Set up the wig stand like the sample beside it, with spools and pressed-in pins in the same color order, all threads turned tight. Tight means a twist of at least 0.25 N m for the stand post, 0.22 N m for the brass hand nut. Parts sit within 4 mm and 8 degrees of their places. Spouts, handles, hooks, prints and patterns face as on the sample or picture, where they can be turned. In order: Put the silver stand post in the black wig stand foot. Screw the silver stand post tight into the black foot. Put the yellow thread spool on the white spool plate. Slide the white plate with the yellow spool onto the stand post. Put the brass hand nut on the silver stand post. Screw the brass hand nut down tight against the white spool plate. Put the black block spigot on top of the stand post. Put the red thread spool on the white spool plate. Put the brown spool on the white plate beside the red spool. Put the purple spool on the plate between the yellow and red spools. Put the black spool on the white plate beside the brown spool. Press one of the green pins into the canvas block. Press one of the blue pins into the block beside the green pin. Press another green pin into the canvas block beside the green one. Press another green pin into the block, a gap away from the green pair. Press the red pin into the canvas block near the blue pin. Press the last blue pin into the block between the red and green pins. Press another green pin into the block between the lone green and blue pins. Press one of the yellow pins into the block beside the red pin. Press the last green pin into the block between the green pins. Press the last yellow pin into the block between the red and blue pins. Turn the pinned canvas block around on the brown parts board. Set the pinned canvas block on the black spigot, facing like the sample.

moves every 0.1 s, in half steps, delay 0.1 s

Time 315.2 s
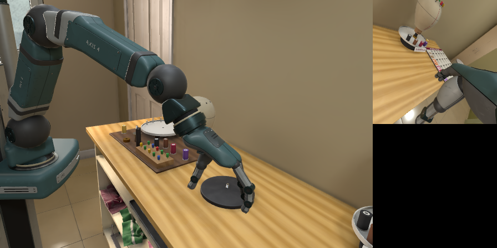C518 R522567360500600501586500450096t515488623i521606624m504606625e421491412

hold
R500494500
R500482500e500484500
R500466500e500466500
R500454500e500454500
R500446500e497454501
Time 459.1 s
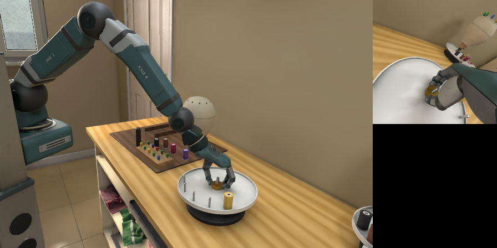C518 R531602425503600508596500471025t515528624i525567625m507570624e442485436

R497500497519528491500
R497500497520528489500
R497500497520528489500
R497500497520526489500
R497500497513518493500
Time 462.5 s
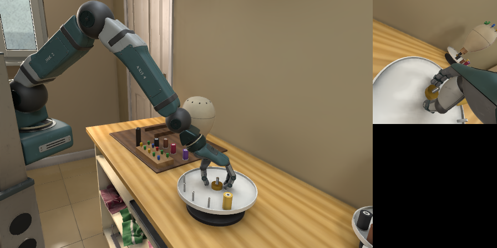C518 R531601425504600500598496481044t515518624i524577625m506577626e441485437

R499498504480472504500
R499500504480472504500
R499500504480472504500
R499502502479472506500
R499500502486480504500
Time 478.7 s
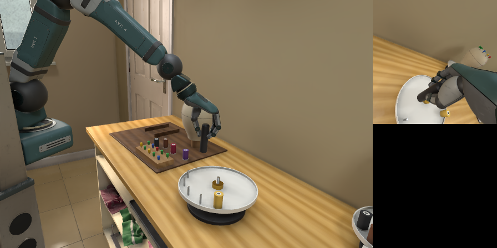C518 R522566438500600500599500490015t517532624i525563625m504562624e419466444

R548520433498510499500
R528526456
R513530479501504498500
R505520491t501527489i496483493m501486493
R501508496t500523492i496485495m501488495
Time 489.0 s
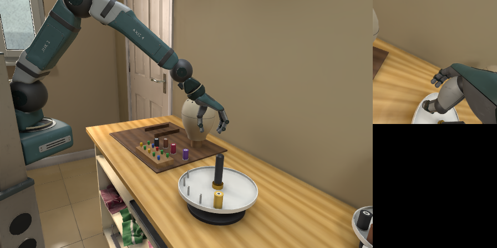C518 R527572467500600500599500511047t516516624i524577625m506578625e425470453

R444540592500482500500
R443542589500482500500
R442544587500480500500
R440546586500480500500
R438546585501480503500
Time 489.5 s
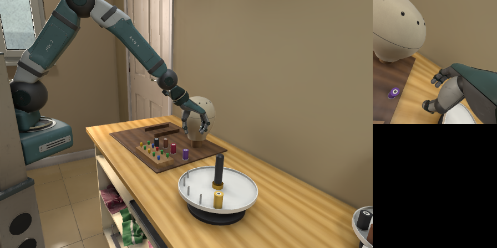C518 R513582489500600499596500527047t516516624i524577625m506578625e423469461

R438546585501480503500
R440546584502480501500
R442548578500482500500
R452546567500484500500
R461544553500486500500
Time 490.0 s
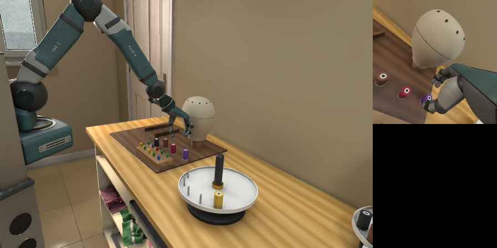C518 R498594510500600499590500544047t516516624i524577625m506578625e424472470

R475540534
R486534519502496501500
R495520509
hold
hold
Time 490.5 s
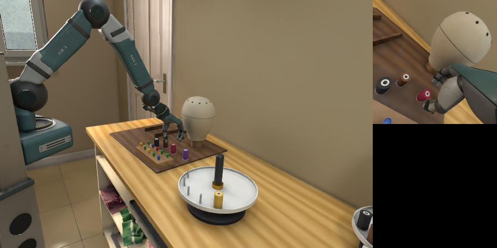C518 R492603517500600500587500550047t516516624i524577625m506578625e427477476

R500500500500500500500
hold
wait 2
R500518500t500505500i500496500m500495500
R500536500
R500542500i500496500m500495500
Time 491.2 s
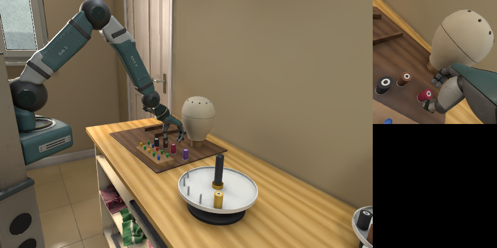C518 R492606517500600500587500550043t516518624i524575625m506575625e428477477

R501536498t499504500i500496500m500495500
R501520498t499504500i500496500m500495500
R500508500m500495500
Rt500504500i500496500m500495500
Rt500504500i500496500m500495500
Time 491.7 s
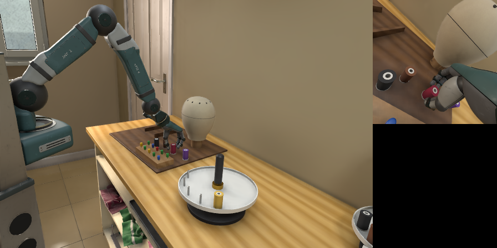C518 R492612517500600500587500550030t515523624i524570625m506568625e432482479

Rt500504500m500495500
Rt500504500i500496500m500495500
Rt500504500i500496500m500495500
Rt500499500m500499500
Ri500496501
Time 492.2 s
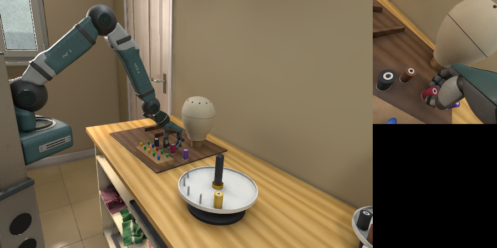C518 R492612517500600500587500550021t515527625i524564625m506562626e432482479

Ri500496500m500501499
Ri500495500
Rt500503500i500499500m500499500
Rt501509498i499497499m500496499
Rt501513497i499496498m500494498
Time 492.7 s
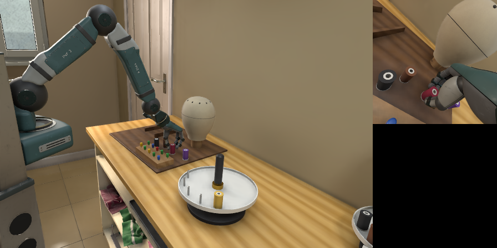C518 R492612517500600500587500550021t515525625i524561626m506562625e432482479

R500498500t501513497i499494498
R501482496i499493498m500495498
R501466490500502500500
R504454466500508500500
R509454438500514500500
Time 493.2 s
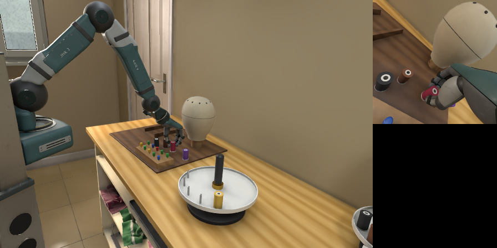C518 R492607516500600500587500549018t515528624i524561626m507561625e430480478

R514456414500518500500
R516462400500522500500
R519468393500524500500t502513497i498493498m499494498
R519470391499524502500t502514496i498492497
R520470389497524501500t502516496i498491497m499493497
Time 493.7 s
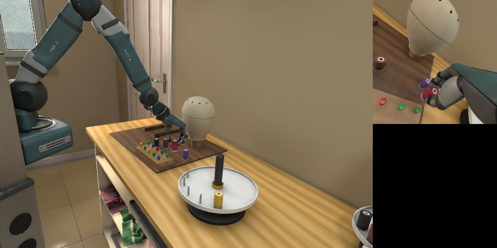C518 R496597493500600500595500532018t515528624i524561626m506561625e425471466

R518470388498524499500
R518470388498524499500
R518470386500526500500
R518468386500526500500
R518468386498526499500
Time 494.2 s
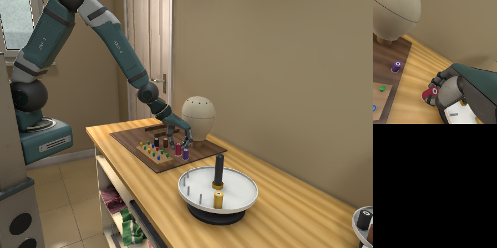C518 R500589466500600500599500510017t515528624i524560625m506560625e420467454

R518470386498524499500
R518470386498524499500
R518470388500524500500
R516470388500524500500
R516472388498522499500
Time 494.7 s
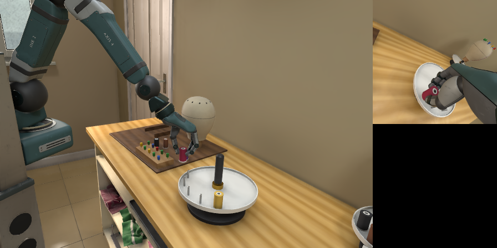C518 R505582438500600501599500488017t515528624i524560625m506560625e416464445

R515474392497520501500
R513484404499518502500
R512496420500516500500
R508514448
R503524471498504499500t500511497i499494498m500496498
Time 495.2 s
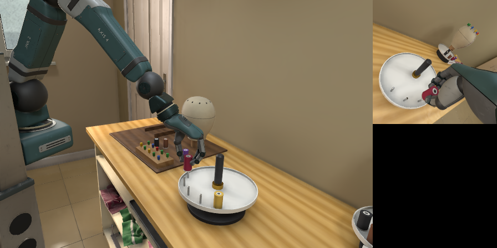C518 R508578415499600500596501472017t515528624i524560625m506560625e417465438

R499518489
R499506496
hold
hold
hold
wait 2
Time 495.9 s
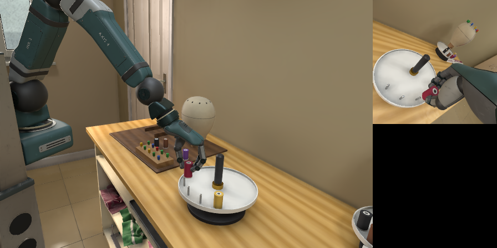C518 R508581413500600500596500472017t514528624i524560625m506561625e419467436

R502516501
R504532499
R506538500
R504532499
R500518500
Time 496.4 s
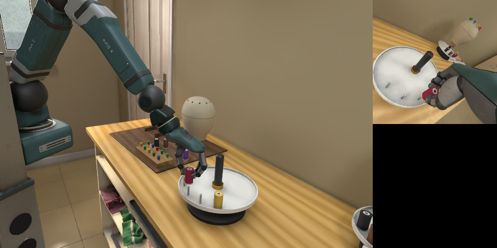C518 R509587413499600500596500472017t514528624i524560625m506561625e422469435

hold
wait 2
R500502500
R500506500
R500510500
R500510500
